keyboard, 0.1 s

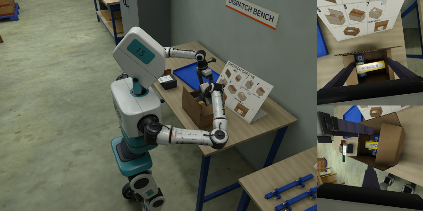R 221 985 1236, -25 77 59, 30 64 -70, 0. L 308 1012 1386, 24 96 -13, 39 -21 -90, 128. Base. Camera 2074, -2 64 77, 100 3 0

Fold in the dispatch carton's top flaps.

L> d2 f8 s5 k2 l1
